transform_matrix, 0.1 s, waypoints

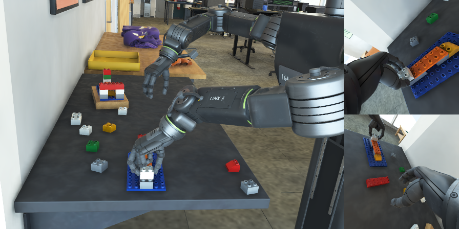R 453 -266 147, 0 0 -100, 88 47 0, 51, tips 12 7 105, 20 71 105, 5 72 105, -8 34 55, -18 33 50. L 553 51 51, 0 0 -100, -98 19 0, 27, tips 13 -20 105, 20 -59 105, 5 -59 105, -9 -36 47, -18 -36 43. Base. Camera 724 753 465, -29 -89 -35, -96 28 7
right matrix: -0.472 0.882 0.003 0.453 0.882 0.472 -0.002 -0.266 -0.003 0.002 -1.000 0.147; gripper: 0.051; thumb: 0.012 0.007 0.105; index: 0.020 0.071 0.105; middle: 0.005 0.072 0.105; ring: -0.008 0.034 0.055; little: -0.018 0.033 0.050
left matrix: -0.192 -0.981 0.002 0.553 -0.981 0.192 -0.001 0.051 0.000 -0.002 -1.000 0.051; gripper: 0.027; thumb: 0.013 -0.020 0.105; index: 0.020 -0.059 0.105; middle: 0.005 -0.059 0.105; ring: -0.009 -0.036 0.047; little: -0.018 -0.036 0.043
base: 0.000 0.000 0.000

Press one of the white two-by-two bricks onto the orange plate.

right matrix: -0.459 0.888 0.005 0.454 0.888 0.459 -0.001 -0.266 -0.003 0.003 -1.000 0.146; gripper: 0.052
left matrix: -0.180 -0.984 0.003 0.553 -0.984 0.180 -0.001 0.053 0.001 -0.003 -1.000 0.048; gripper: 0.012; thumb: 0.014 -0.036 0.101; index: 0.019 -0.052 0.104; middle: 0.005 -0.052 0.103; little: -0.018 -0.035 0.044
base: -0.001 0.001 0.000
